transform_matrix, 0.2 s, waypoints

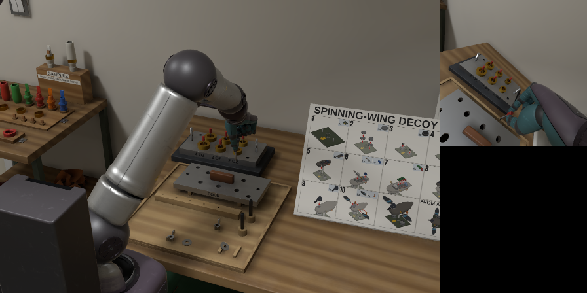R 659 -66 134, 5 1 -100, 100 8 5, 0, tips 15 35 124, 16 54 126, 7 44 65, -10 41 58, -21 41 53. Base. Camera -688 -551 943, 81 32 -49, 36 -93 -1
matrix: -0.085 0.995 0.050 0.659 0.996 0.084 0.006 -0.066 0.002 0.051 -0.999 0.134; gripper: 0.000; thumb: 0.015 0.035 0.124; index: 0.016 0.054 0.126; middle: 0.007 0.044 0.065; ring: -0.010 0.041 0.058; little: -0.021 0.041 0.053
base: 0.000 0.000 0.000

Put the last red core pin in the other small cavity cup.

matrix: -0.058 0.997 0.057 0.742 0.998 0.059 0.000 -0.040 -0.003 0.057 -0.998 0.125; thumb: 0.016 0.045 0.121; index: 0.018 0.043 0.122; middle: 0.007 0.045 0.063; ring: -0.010 0.042 0.056; little: -0.021 0.042 0.052
